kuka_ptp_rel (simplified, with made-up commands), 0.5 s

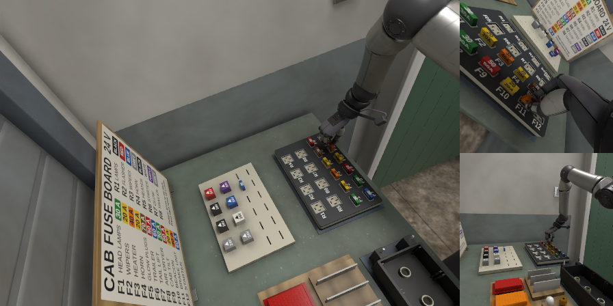R joints 147 52 -71 108 -90 53 23, 198 -504 58, 1 0 -100, 100 -3 1, 0, tips 13 30 105, 14 46 105, 6 38 54, -8 36 48. Torso joints 825. Base. Camera 563 -60 737, -7 -64 -77, -93 33 -19

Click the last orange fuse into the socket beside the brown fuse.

PTP_REL {A1 -0.79, A2 2.64, A3 1.69, A4 -1.87, A5 0.38, A6 -1.14, A7 -0.90}
SET_thumb({thumb_x 2.1, thumb_y 11.4, thumb_z -6.2})
SET_index({index_x 2.9, index_y -11.0, index_z -7.0})
SET_middle({middle_x 0.0, middle_y 0.2, middle_z -1.3})
SET_ring({ring_x -1.0, ring_y 0.0, ring_z -0.8})
